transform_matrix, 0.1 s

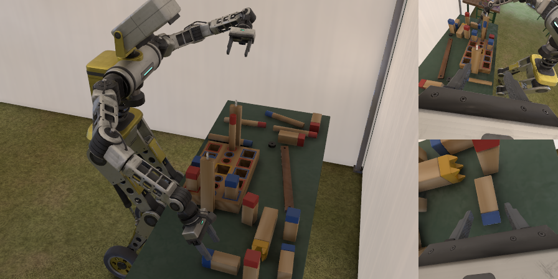R 548 -523 80, 50 0 -87, 0 -100 0, 68. L 400 314 391, 0 -87 -50, -100 0 0, 71. Base. Camera 830 -1422 1162, -25 78 -57, 95 31 0
right matrix: 0.867 -0.004 0.499 0.548 -0.005 -1.000 -0.001 -0.523 0.499 -0.002 -0.867 0.080; gripper: 0.068
left matrix: 0.003 -1.000 0.002 0.400 -0.500 -0.003 -0.866 0.314 0.866 0.001 -0.500 0.391; gripper: 0.071
base: 0.000 0.000 0.000

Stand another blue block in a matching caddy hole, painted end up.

right matrix: 0.799 -0.004 0.601 0.547 -0.003 -1.000 -0.003 -0.523 0.601 0.001 -0.799 0.078
